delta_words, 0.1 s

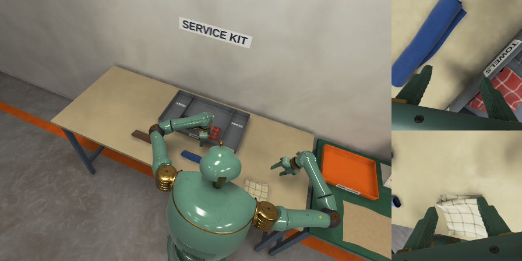R 559 1155 637, -41 90 14, 83 44 -35, 59. L 110 1164 847, -4 100 2, -4 -2 100, 71. Base. Camera 1287, 5 78 62, 100 -7 0

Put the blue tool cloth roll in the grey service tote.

R right 0 L left 4 down 12 near 27 cw 9 tipleft 1 B500500500
